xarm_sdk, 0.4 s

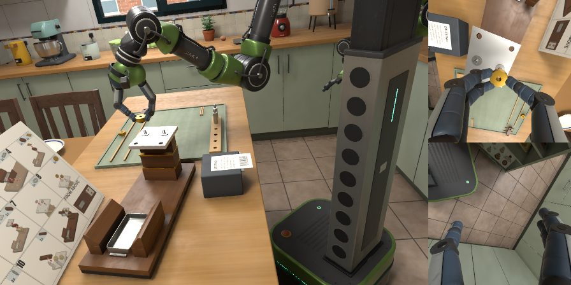R 151 -223 856, 42 -2 -91, 91 -4 42, 126, tips 0 -75 146, 12 74 147, -12 74 147. L 178 703 1088, -2 -4 -100, 55 83 -4, 18, tips 0 18 144, 12 -19 146, -12 -15 145. Base. Camera -565 978 1386, 73 -50 -47, -61 -78 -11
right.set_servo_cartesian([150.6, -223.2, 856.1, 155.2, 0.1, 87.2])
right.set_gripper_position(850)
right.move_thumb(0.0, -74.9, 145.6)
right.move_index(11.5, 73.7, 146.7)
right.move_middle(-11.5, 73.7, 146.7)
left.set_servo_cartesian([177.8, 702.7, 1087.6, -177.4, 0.3, 146.6])
left.set_gripper_position(118)
left.move_thumb(0.0, 17.6, 144.2)
left.move_index(11.5, -19.4, 146.3)
left.move_middle(-11.5, -14.7, 145.4)
base.move(0.0, 0.0, 0.0)

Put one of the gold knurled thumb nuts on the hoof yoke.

right.set_servo_cartesian([150.7, -223.2, 856.1, 155.2, 0.1, 87.2])
right.move_index(11.5, 73.6, 146.8)
right.move_middle(-11.5, 73.6, 146.8)
left.set_servo_cartesian([182.2, 700.0, 1063.9, -178.0, -1.1, 146.6])
left.set_gripper_position(20)
left.move_thumb(0.0, -3.1, 135.3)
left.move_index(11.5, 1.5, 137.4)
left.move_middle(-11.5, -0.7, 139.4)
base.move(-0.1, 0.1, 0.0)
